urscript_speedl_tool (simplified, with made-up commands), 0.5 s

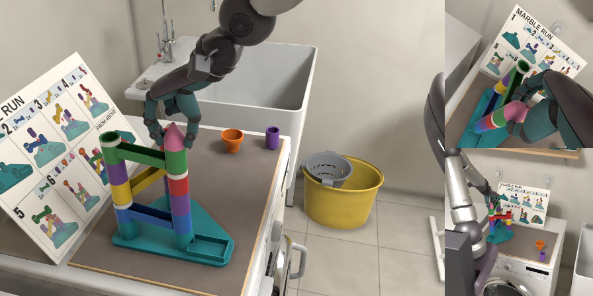R -87 380 579, -3 100 -3, -94 -2 35, 31, tips 14 22 124, 24 67 126, 6 68 125, -10 43 56, -22 42 51. Base. Camera 1505, -1 57 82, 100 2 0

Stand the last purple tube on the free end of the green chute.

speedl(in_tool([-0.006, -0.001, -0.048, 0.00, 0.00, 0.00]), a=5)
rq_move(109)
set_thumb([0.001, -0.023, 0.000])
set_index([0.000, 0.028, 0.000])
set_middle([0.000, 0.026, 0.000])
set_ring([0.001, -0.003, 0.012])
set_little([0.001, -0.004, 0.010])
set_base([0.000, 0.000, 0.000])
